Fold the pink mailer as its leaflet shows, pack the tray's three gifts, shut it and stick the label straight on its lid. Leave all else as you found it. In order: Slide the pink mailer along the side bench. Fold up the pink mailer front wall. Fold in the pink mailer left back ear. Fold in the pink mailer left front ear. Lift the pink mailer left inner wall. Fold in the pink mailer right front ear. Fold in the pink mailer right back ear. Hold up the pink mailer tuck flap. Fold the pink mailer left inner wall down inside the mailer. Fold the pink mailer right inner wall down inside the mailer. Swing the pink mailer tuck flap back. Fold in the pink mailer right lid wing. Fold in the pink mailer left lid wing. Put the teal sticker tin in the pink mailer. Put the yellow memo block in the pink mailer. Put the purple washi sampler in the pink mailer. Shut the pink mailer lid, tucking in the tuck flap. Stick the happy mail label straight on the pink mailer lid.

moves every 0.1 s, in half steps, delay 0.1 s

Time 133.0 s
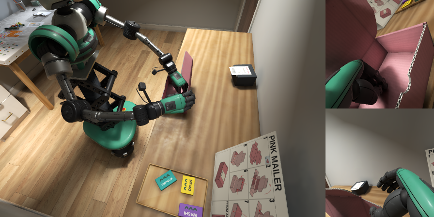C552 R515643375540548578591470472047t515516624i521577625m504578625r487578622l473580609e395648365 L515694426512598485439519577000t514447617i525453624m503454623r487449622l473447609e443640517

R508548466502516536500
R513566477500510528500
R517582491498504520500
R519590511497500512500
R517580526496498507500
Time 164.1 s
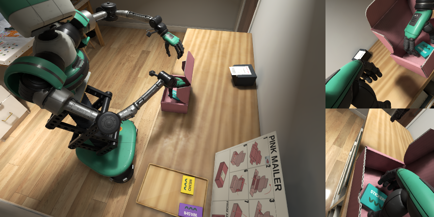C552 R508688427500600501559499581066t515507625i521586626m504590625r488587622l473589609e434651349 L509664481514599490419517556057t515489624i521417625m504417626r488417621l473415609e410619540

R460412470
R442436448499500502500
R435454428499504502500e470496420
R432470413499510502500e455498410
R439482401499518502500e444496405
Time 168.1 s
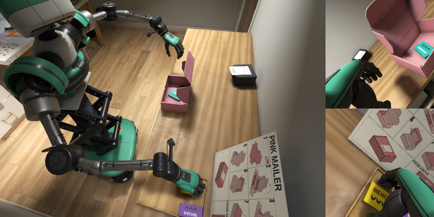C552 R516694300500600500598500479072t515503625i521590626m504590625r488591622l473591609e408642308 L509664480514599490419517556057t515489624i521417625m504417626r488417621l473415609e410619540

hold
Rt500502500i500498500m500497500r500498500l499497501
Rt500504500i500496500m500495500r500495500l499495501
Ri500496500l499496500
Rt500504500i500496500m500495500r500495500l500499499
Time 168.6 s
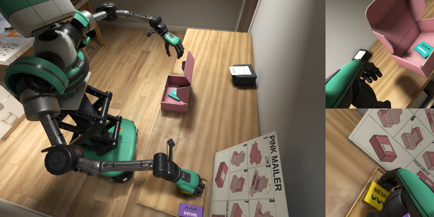C552 R516694299500600500598500479067t515506625i521587626m504587625r488588622l473585610e408642307 L509664481514599490419517556057t515489624i521417625m504417626r488417621l473415609e410619540

Rt500504500i500496500m500495500r500495500l499502499
Ri500496500m500495500r500495500l499503498
Rt500504500i500495500m500495500r500495500l499508498
Rt500504500i500495500m500495500r500495500
Rt500504500i500495500m500495500r500495500
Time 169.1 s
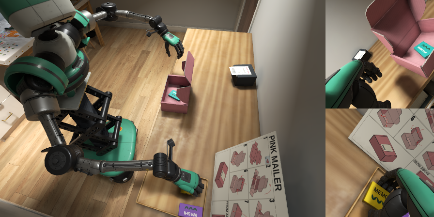C552 R516694299500600500598500479054t515512625i521581626m504580625r488580622l473588610e408642307 L509664481514599490419517556057t515489624i521417625m504417626r488417621l473415609e410619540

Rt500504500i500495500m500495500r500495500
Rt500499500i500495500m499500500r500495500
Ri500495500m500501500r500495500
Ri500495500r499500500
Ri500494500
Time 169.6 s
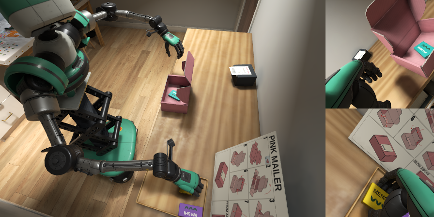C552 R516694299500600500598500479051t516511625i521576626m504578625r488574622l473591609e408642307 L509664481514599490419517556057t515489624i521417625m504417626r488417621l473415609e410619540

Rt499503500i500499500m500499500r500499500
Rt500509499i500496499m500497499
Rt501515498i500494498m500496499r500498499
Rt501516498i500493498m500496499r500497499l500499500
Ri500490498m500496499
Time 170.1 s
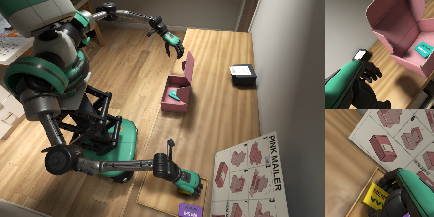C552 R516694299500600500598500479048t516513624i521576625m504576625r487575622l473590609e408642307 L509664481514599490419517556057t515489624i521417625m504417626r488417621l473415609e410619540

Ri500490499r500498500
Rl500498500
Rr500498500
hold
Rr500497499l500498500
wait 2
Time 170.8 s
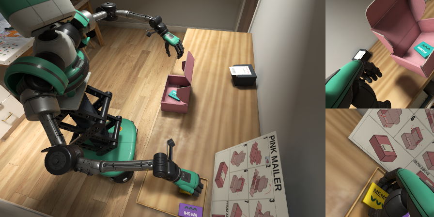C552 R516694299500600500598500479048t516513624i521575625m504575625r487574622l473587609e408642307 L509664481514599490419517556057t515489624i521417625m504417626r488417621l473415609e410619540

Rm500497500l500498500
hold
R500498500
R500486500
R500472500t500515498r501498500l500498500
R500450500
R499438502
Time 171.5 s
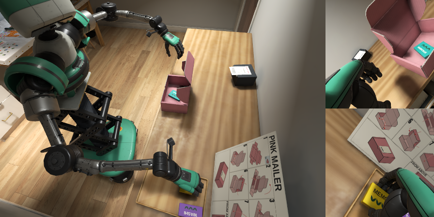C552 R516691299500600500598500479047t516513624i521575625m504575625r488574621l473583609e407641307 L509664480514599490419517556057t515489624i521417625m504417626r488417621l473415609e410619540

R500440500
R500456500l500498500
R500478500
R500492500
R500500500
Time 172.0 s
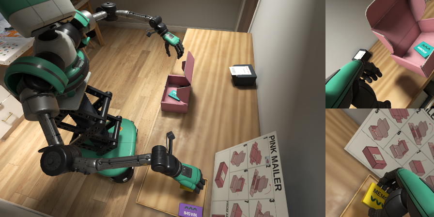C552 R516680299500600500598500479047t516513624i521575625m504575625r488575622l473581609e408638305 L509664481514599490419517556057t515489624i521417625m504417626r488417621l473415609e410619540

Rl500498500
hold
R494498510500498500500
R489494528500492500500
R477490552500484500500r500498500l500498500
R468486576500476500500
R460484594502472501500
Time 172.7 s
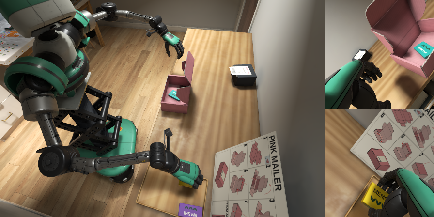C552 R514679305500600500599500484047t516513624i521575625m504575625r488575622l473578609e406637304 L509664480514599490419517556057t515489624i521417625m504417626r488417621l473415609e410619540

R457482602502472501500
R457482602502470501500
R458482601500470500500
R458482601502470501500
R457482602502470501500
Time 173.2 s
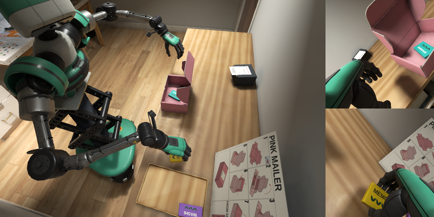C552 R504675329500600499600500508047t516513624i521575625m504575625r488575622l473577609e399636301 L509664481514599490419517556057t515489624i521417625m504417626r488417621l473415609e410619540

R457482602502470501500
R458482601502470501500
R458482601502470501500e512504507
R458482601500470500500
R457482602500470500500
